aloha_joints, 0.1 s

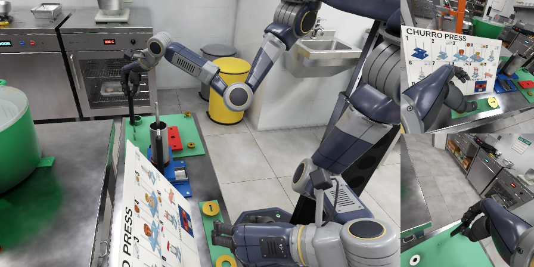R joints -22 46 47 82 -38 -71 24, 621 -324 190, 19 10 -98, 64 -77 5, 9, tips 15 31 124, 23 54 125, 6 56 125, -10 40 59, -21 40 54. L joints -1 15 62 106 49 -114 -15, 387 286 192, 7 -74 -67, -100 -9 0, 59, tips 15 -9 124, 23 -84 125, 6 -84 125, -10 -41 66, -21 -39 60. Torso joints 615. Base. Camera 532 580 643, -17 -79 -59, -98 18 4
[-0.013, 0.269, 1.073, 1.857, 0.855, -1.994, -0.268, 0.62, 0.015, -0.009, 0.124, 0.023, -0.084, 0.125, 0.006, -0.084, 0.125, -0.010, -0.041, 0.066, -0.021, -0.039, 0.060, -0.378, 0.800, 0.828, 1.423, -0.669, -1.238, 0.411, 0.10, 0.015, 0.031, 0.124, 0.023, 0.054, 0.125, 0.006, 0.056, 0.125, -0.010, 0.040, 0.059, -0.021, 0.040, 0.054, 0.615, 0.000, 0.000, 0.000]

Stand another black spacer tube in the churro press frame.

[-0.013, 0.269, 1.074, 1.857, 0.856, -1.994, -0.268, 0.62, 0.015, -0.008, 0.124, 0.023, -0.084, 0.125, 0.006, -0.084, 0.125, -0.010, -0.041, 0.065, -0.021, -0.039, 0.060, -0.375, 0.806, 0.825, 1.424, -0.672, -1.244, 0.408, 0.00, 0.016, 0.042, 0.121, 0.022, 0.048, 0.123, 0.006, 0.051, 0.123, -0.010, 0.041, 0.057, -0.021, 0.040, 0.053, 0.615, 0.000, 0.000, 0.000]
